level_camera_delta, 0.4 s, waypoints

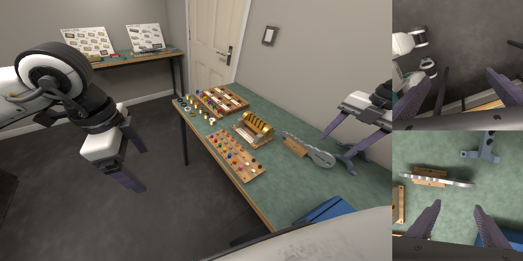R 471 347 277, 0 100 0, 49 0 -87, 68. L -150 326 183, 12 99 1, -22 2 97, 112. Base. Head -15 45. Camera 1343, 0 71 70, 100 0 0

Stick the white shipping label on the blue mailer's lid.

R502500498501500501500 L502499499500501500500 B404509393 E502499
